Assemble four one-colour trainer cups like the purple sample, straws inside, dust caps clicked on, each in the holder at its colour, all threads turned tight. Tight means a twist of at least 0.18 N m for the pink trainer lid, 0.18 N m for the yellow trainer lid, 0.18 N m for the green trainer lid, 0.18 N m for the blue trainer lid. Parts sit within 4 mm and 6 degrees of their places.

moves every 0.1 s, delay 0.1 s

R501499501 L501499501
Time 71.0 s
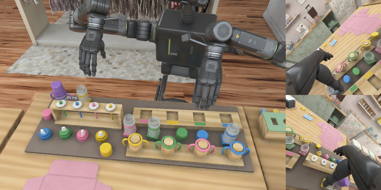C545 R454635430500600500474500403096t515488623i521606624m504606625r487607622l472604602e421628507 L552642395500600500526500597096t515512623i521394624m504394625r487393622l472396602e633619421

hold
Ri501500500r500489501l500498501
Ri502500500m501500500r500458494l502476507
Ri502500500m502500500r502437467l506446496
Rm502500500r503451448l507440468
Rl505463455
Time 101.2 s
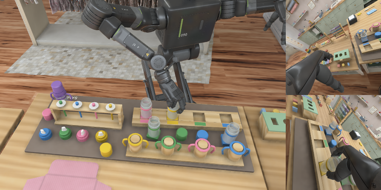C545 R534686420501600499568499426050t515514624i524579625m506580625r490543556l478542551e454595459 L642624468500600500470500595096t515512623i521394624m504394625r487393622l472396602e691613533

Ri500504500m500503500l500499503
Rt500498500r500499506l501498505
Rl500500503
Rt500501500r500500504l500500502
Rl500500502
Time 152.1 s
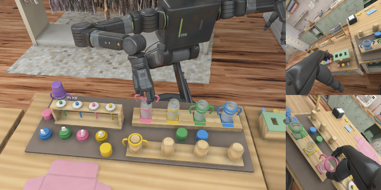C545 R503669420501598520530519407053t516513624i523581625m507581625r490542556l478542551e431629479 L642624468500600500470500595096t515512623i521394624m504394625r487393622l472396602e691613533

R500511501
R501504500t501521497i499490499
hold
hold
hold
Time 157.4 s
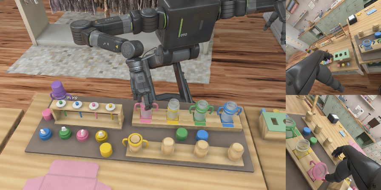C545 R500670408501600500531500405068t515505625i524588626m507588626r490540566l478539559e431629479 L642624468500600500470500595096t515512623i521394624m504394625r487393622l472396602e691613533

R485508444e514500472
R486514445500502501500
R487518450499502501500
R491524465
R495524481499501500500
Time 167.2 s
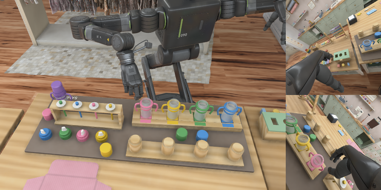C545 R489665419500600500534500406021t515528624i524565626m506564625r490541566l479539560e425629496 L642624468500600500470500595096t515512623i521394624m504394625r487393622l472396602e691613533

R443500500500499500500i500501500
R443500500m500501500
R444500500e500503521
R444500500e500505518
R444501500e500505513
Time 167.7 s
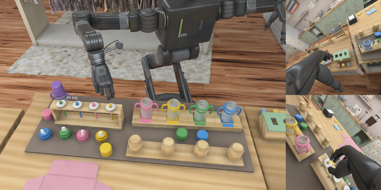C545 R460666419501600500535499406020t515529624i523565626m506565626r490541566l479539560e423631513 L642624468500600500470500595096t515512623i521394624m504394625r487393622l472396602e691613533

R443500500500499501500e501504506
R444500500 Le499500499
R444501500
R445498499e499501493
R446502500e500505490
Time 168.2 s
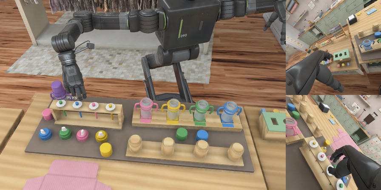C545 R427666419500600500535499406021t515529624i523565626m506565626r490541566l479539560e423633516 L642624468500600500470500595096t515512623i521394624m504394625r487393622l472396602e691613533

R449503500500499500500
R463508500
R477510499
R491508500
R498504500
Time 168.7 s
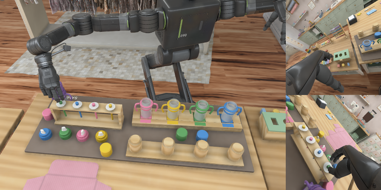C545 R407670419501600500536499407021t515529624i523565626m506565626r490541566l479539560e423633511 L642624468500600500470500595096t515512623i521394624m504394625r487393622l472396602e691613533

R501501500500500501500
hold
hold
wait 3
R502498499
hold
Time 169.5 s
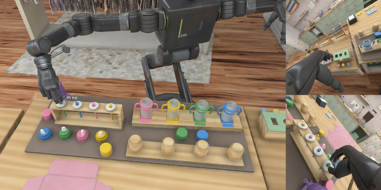C545 R407671419500600500536500407021t515529624i523565626m506565626r490541566l479539560e423633512 L642624468500600500470500595096t515512623i521394624m504394625r487393622l472396602e691613533

hold
R502499499
hold
hold
R501505500
R500511501
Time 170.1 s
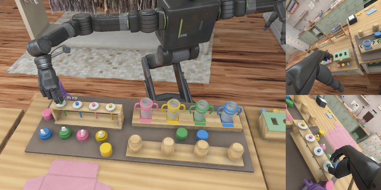C545 R408672419500600500536500407021t515529624i523565626m506565626r490541566l479539560e423633511 L642624468500600500470500595096t515512623i521394624m504394625r487393622l472396602e691613533

R500513501
R500511500t500502500i500497500m500497500
R501507500t500505500i500495500m500495500
Ri500494500m500495500
Rt500504500i500494500m500494500
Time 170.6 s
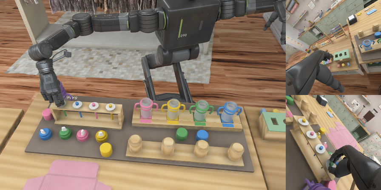C545 R407677419500600500536500407014t515532624i523561626m506561626r490541566l479539560e423634512 L642624468500600500470500595096t515512623i521394624m504394625r487393622l472396602e691613533

R501499499t500504500i500494500m500494500
Rt499504500i500494500m500494500
Rt499501499i500496499m500498499
Rt500505498m500498498
R501497500t501511496i499497498m500496497r500500497l501501498
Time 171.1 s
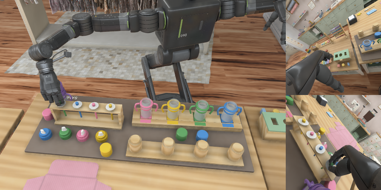C545 R407677419500600500536500407007t515533624i524554626m506556626r490541566l479539560e423634512 L642624468500600500470500595096t515512623i521394624m504394625r487393622l472396602e691613533

R502491500t502513496i499496498m500494497
R502481500r500500497l501500497
R501469500r500500497l501500498
R501458500l500500498
R501449499r500500497l500500498
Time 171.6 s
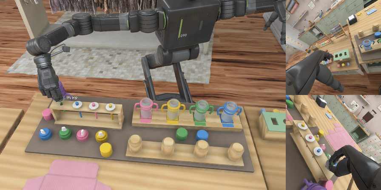C545 R407668419500600499536499407005t516535624i524555625m507556625r490541562l479539556e423633512 L642624468500600500470500595096t515512623i521394624m504394625r487393622l472396602e691613533

R506445499
R514446499501499500500r500501497l500501498
R527454499
R541465499500498500500r500501498l500501498e500500492
R551477499500498500500e500503498
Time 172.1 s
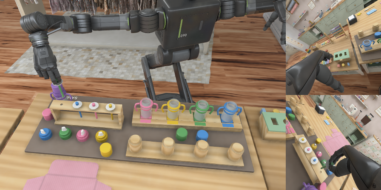C545 R415643419500600500537500407005t516535624i524555625m507556625r490541558l478540553e424630505 L642624468500600500470500595096t515512623i521394624m504394625r487393622l472396602e691613533

R555486499500498500500
R557492499r500501499l500501499
R558492499500498500500
R558492499
R558492499500498499500
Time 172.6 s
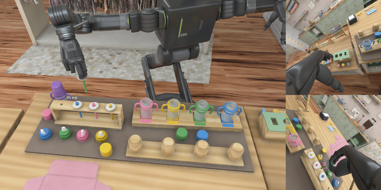C545 R445636419499600500540500408005t516535624i524555625m507556625r490542557l478542551e424630504 L642624468500600500470500595096t515512623i521394624m504394625r487393622l472396602e691613533

R558492499
R558492499500498500500
R558492498
R557492498500498500500
R557492499
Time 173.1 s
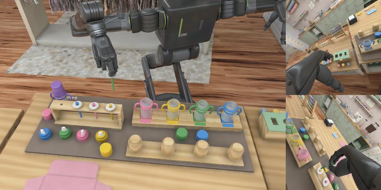C545 R471633418499600500542500409005t516535624i524555625m507556625r490542556l478542551e425628495 L642624468500600500470500595096t515512623i521394624m504394625r487393622l472396602e691613533

R558492499500498499500
R557492499500498499500
R556493499
R557492499500498500500e523489457 Le500501500
R558492500e527487456
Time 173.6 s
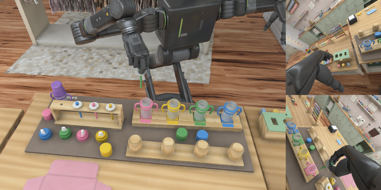C545 R500630418500600500545500411005t516535624i524555625m507556625r490542556l478542551e432625476 L642624468500600500470500595096t515512623i521394624m504394625r487393622l472396602e691613533

R557492500500498500500e531485457
R556492499e534486459
R556492499500498499500e537485462
R556493500e541485465
R556497500500498500500e541487467
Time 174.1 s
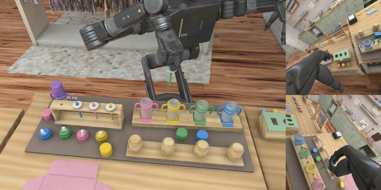C545 R532626417500600500548500412005t516535624i524555625m507556625r490542556l478542551e453616451 L642624468500600500470500595096t515512623i521394624m504394625r487393622l472396602e691613533

R556500500e544488471
R554509500e543493475
R551518500499498499500e538499480
R543530500
R534540500500498499500
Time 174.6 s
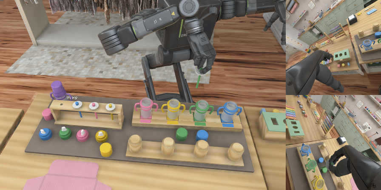C545 R557631417500600500550500414005t516535624i524555625m507556625r490542556l478542551e470613441 L642624468500600500470500595096t515512623i521394624m504394625r487393622l472396602e691613533

R521550501
R511554501
R503555501499499499500
R500554501e494527501
R499548501e494521502
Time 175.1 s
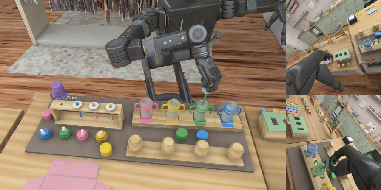C545 R566657417500600500552500415005t516535624i524555625m507556625r490542556l478542551e476625437 L642625468500600500470500595096t515512623i521394624m504394625r487393622l472396602e691613533

R499537501500500500500
R499522501
R499511501
R499503501
Rt502511497r499501499
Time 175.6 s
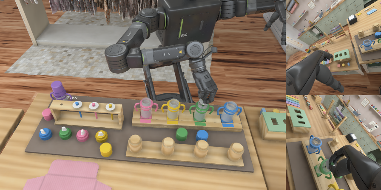C545 R566671417500600500552500415005t516535624i524555625m507556625r490542556l478542551e474633437 L642625468500600500470500595096t515512623i521394624m504394625r487393622l472396602e691613533

hold
hold
hold
hold
R497499501
hold
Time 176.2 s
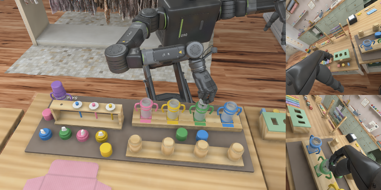C545 R566671417500600500552500415005t516536624i524555625m507556625r489543556l478542551e474633437 L642625468500600500470500595096t515512623i521394624m504394625r487393622l472396602e691613533

hold
hold
hold
R499501501
R499503502
R499504502
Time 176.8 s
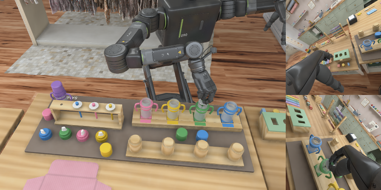C545 R565672417500600500552500415005t516536624i524555625m507556625r489543556l478542551e473633438 L642625468500600500470500595096t515512623i521394624m504394625r487393622l472396602e691613533

R499504501
R499504500
R499503501
R499501501
hold
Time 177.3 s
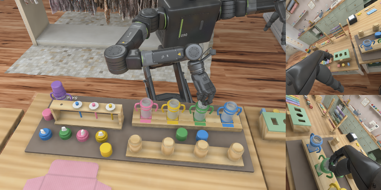C545 R565674417500600500552500415005t516536624i524555625m507556625r489543556l478542551e473634438 L642625468500600500470500595096t515512623i521394624m504394625r487393622l472396602e691613533

hold
Rt501506498i499497499m499497499
Rt500501500i500499500m500499500
Rt500499500i500501500m500501500
Rt500498500i500502500m500502500
Rt500498500i500502500m500502500
Rt500498500i500503500m500503500
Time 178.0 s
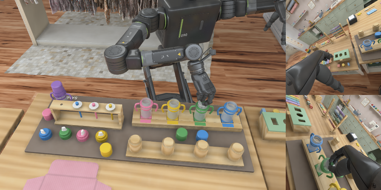C545 R565674417500600500552500415008t516534624i524557626m506558626r489543556l478542551e473634438 L642625468500600500470500595096t515512623i521394624m504394625r487393622l472396602e691613533

Rt500496500i500506500m500505500r500499502l500499501
Rt499498500r500498506l501498505
Rr500499504l500499503
Rt499500500i499501500r501497504l501498504
R499496501r501498504l501498503
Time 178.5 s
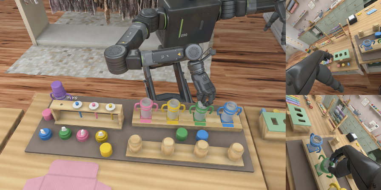C545 R565674417500600500552500415018t515530624i524563626m506564626r490541561l478540555e473634438 L642625468500600500470500595096t515512623i521394624m504394625r487393622l472396602e691613533

R499489501l501499503
R492483500500499500500t500499500i500501500m500501500r500500502
R479480500r500501501l500500501
R463482500500498500500r500501501l500500501
R451487499500498500500t500499500r500501501
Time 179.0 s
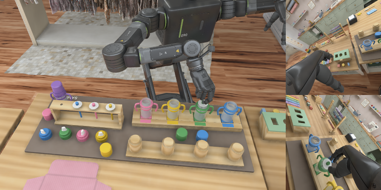C545 R560668417500600500553500415020t515530624i524564626m506564626r491540565l479538558e465631441 L643625468500600500470500595096t515512623i521394624m504394625r487393622l472396602e691613533

R445494499500497500500l500501501
R444498499500497500500e451496540
R443499499500497500500
R443499499500497500500
R444500499
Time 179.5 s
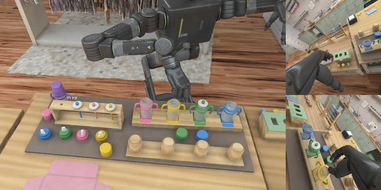C545 R532666416500600499557499418020t515529624i524564626m506565626r491540566l478539560e441630462 L642624468500600500470500595096t515512623i521394624m504394625r487393622l472396602e691613533

R445500499501498500500
R444500498501497500500
R445500498500497500500
R444500498500497501500
R444500499500497501500
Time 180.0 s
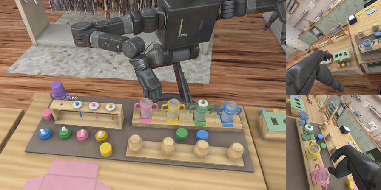C545 R506666415500600500560500420020t515529624i524564626m506565626r491540566l478539560e430629481 L642624468500600500470500595096t515512623i521394624m504394625r487393622l472396602e691613533

R444500499500497500500
R444500498500498500500e492499532
R445501498500498500500
R447502498500497500500
R455506499500497501500
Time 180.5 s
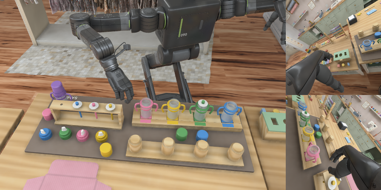C545 R475667414501600500564499423020t515529624i524564626m506565626r491540566l478539560e424627502 L642624468500600500470500595096t515512623i521394624m504394625r487393622l472396602e691613533

R469510499
R484510499
R494507499
hold
R501500500
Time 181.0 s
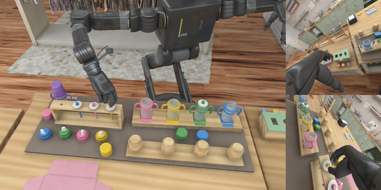C545 R463671414500600500566500425020t515529624i524564626m506565626r491540566l478539560e424627504 L642624468500600500470500595096t515512623i521394624m504394625r487393622l472396602e691613533

hold
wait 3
R502499499
R503499499
hold
hold
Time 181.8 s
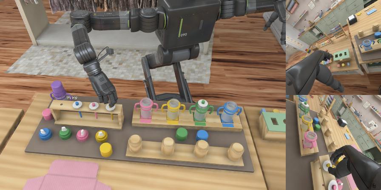C545 R463671414500600500566500425020t515529624i524564626m506565626r491540566l478539560e424627504 L642624468500600500470500595096t515512623i521394624m504394625r487393622l472396602e691613533

hold
R501505501
R500511501
R500514501
R500512500500499500500t500503500i500496500m500496500
R501508500t500505500i500494500m500494500
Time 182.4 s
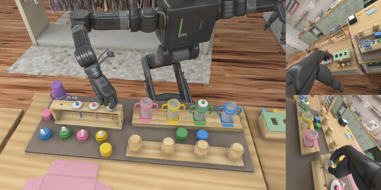C545 R463676414500600500566500425019t515529624i524564626m506564626r491540566l478539560e424626504 L642624468500600500470500595096t515512623i521394624m504394625r487393622l472396602e691613533

Rt500505500i500494500m500494500
Rt500505500i500494500m500494499
Rt500504500i500494500m500494500
Rt500499500i500493500m500499500
Rt500503499i500498499m500498499
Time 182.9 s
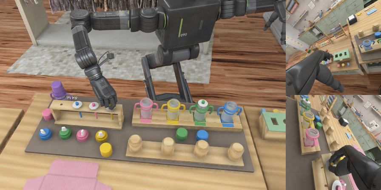C545 R463677414500600500566500425007t515533625i524555627m507557626r491540566l478539560e424626504 L642624468500600500470500595096t515512623i521394624m504394625r487393622l472396602e691613533

Rt501509497i499498498m500497497r499500499l500500499
R501497500t501513496i499498498m499495497r500500497l501500497
R501491500t501510497m499496498r500500497
R501481500t500508498r500500497l501501497
R501470500i499496498m500495498r500500497l501500498
